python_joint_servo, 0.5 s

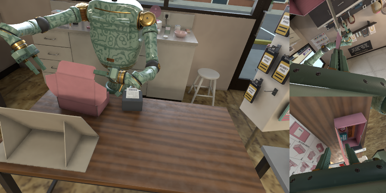R joints 85 27 -65 52 136 -106 -38, 619 -166 231, -4 57 -82, -100 -7 0, 40. L joints 44 21 -12 73 143 -98 -86, 559 126 256, 6 -100 1, 74 5 68, 2. Torso joints 339. Base. Camera 1264 559 686, -80 -20 -57, -29 95 8
right.servo_j([1.484, 0.470, -1.131, 0.899, 2.375, -1.857, -0.659])
right.gripper.move(0.040)
left.servo_j([0.762, 0.361, -0.213, 1.267, 2.494, -1.712, -1.506])
left.gripper.move(0.002)
torso.move(0.339)
base.move(0.000, 0.000, 0.000)

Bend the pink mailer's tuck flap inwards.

left.servo_j([0.676, 0.258, -0.050, 1.312, 2.403, -1.846, -2.123])
left.gripper.move(0.000)
